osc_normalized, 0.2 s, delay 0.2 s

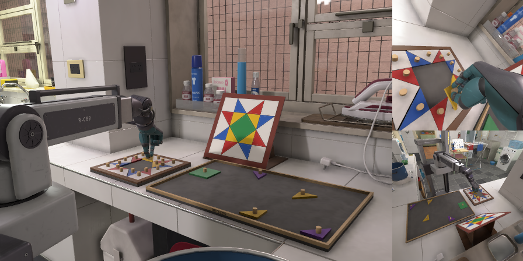R 683 80 939, 0 0 -100, 96 28 0, 6, tips 14 37 122, 23 58 122, 6 57 123, -8 30 71, -17 31 63. Base. Camera -388 -659 1307, 87 44 -21, 44 -90 -3

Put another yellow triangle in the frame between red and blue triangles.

[-0.027, 0.196, -0.040, 0.000, 0.000, 0.000, 1.00, 0.000, 0.000, 0.000, 0.000, 0.000, 0.000, 0.000, 0.000, 0.000, 0.000, 0.000, 0.000, 0.000, 0.000, 0.000, 0.000, 0.000, 0.000]
